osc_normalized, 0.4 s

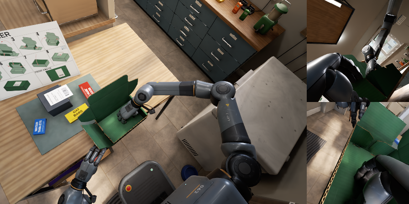R 513 -81 821, -5 -10 -99, 9 99 -11, 41, tips 17 18 123, 26 77 124, 6 74 124, -15 75 121. L 424 133 857, 46 -75 -47, -24 41 -88, 43, tips 17 -16 124, 26 -75 125, 6 -77 124, -15 -77 121. Base. Camera 310 90 1645, 23 -38 -89, -57 -80 20

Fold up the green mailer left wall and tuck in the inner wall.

[0.000, 0.000, 0.000, 0.000, 0.000, 0.000, -0.03, 0.000, 0.000, 0.000, 0.002, -0.013, 0.004, 0.000, 0.006, 0.006, 0.000, 0.000, 0.000, 0.078, -0.042, 0.226, 0.257, 0.090, -0.606, -0.18, 0.000, 0.039, 0.000, 0.007, -0.052, 0.003, 0.000, -0.041, -0.001, -0.006, -0.038, 0.000, 0.000, 0.000, 0.000]
